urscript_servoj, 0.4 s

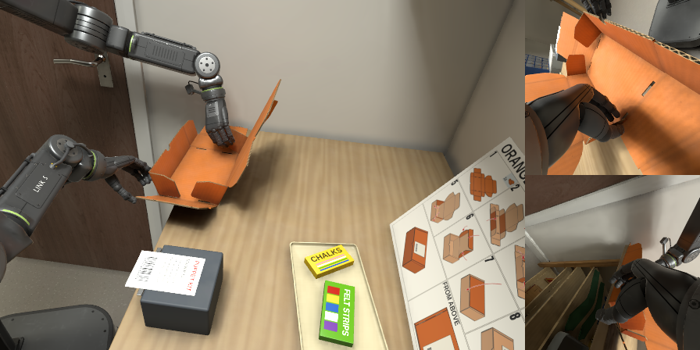R joints 23 19 -82 103 -20 -57 15, 381 65 870, 57 -18 -80, 37 93 5, 49, tips 13 8 105, 18 70 105, 3 70 105, -11 71 102, -23 73 92. L joints 48 30 -52 52 85 -63 -116, 605 226 887, 44 6 -90, 32 92 22, 13, tips 13 -24 104, 17 -48 105, 3 -50 105, -10 -49 103, -23 -54 92. Torso joints 863. Base. Camera 482 -645 1442, 21 77 -60, 97 -21 7
servoj([0.4035, 0.3311, -1.4261, 1.8044, -0.3492, -0.9992, 0.2598]) # right
rq_move(98) # right
set_thumb([0.013, 0.008, 0.105]) # right
set_index([0.018, 0.070, 0.105]) # right
set_middle([0.003, 0.070, 0.105]) # right
set_ring([-0.011, 0.071, 0.102]) # right
set_little([-0.023, 0.073, 0.092]) # right
servoj([0.8376, 0.5232, -0.9151, 0.9062, 1.4803, -1.1072, -2.0271]) # left
rq_move(214) # left
set_thumb([0.013, -0.024, 0.104]) # left
set_index([0.017, -0.048, 0.105]) # left
set_middle([0.003, -0.050, 0.105]) # left
set_ring([-0.010, -0.049, 0.103]) # left
set_little([-0.023, -0.054, 0.092]) # left
set_torso([0.863])
set_base([0.000, 0.000, 0.0000])

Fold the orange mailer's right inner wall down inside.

rq_move(96) # right
set_ring([-0.011, 0.071, 0.103]) # right
servoj([0.8365, 0.5240, -0.9162, 0.9098, 1.4773, -1.1044, -2.0193]) # left
rq_move(255) # left
set_thumb([0.013, -0.031, 0.104]) # left
set_index([0.017, -0.042, 0.105]) # left
set_middle([0.003, -0.042, 0.105]) # left
set_ring([-0.010, -0.042, 0.102]) # left
set_little([-0.023, -0.046, 0.092]) # left
set_base([0.000, 0.000, -0.0001])
